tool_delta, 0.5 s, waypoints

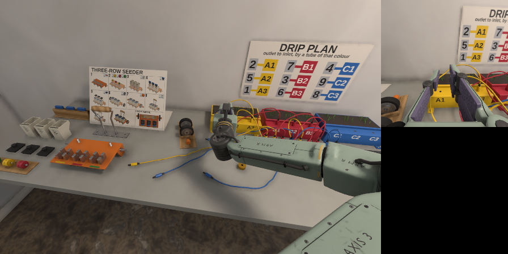R 149 372 603, 20 6 98, 98 -2 -20, 22. Base. Head 9 38. Camera 549, 0 62 79, 100 0 0

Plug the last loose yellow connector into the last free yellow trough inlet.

R501344443473452509500 B500500500
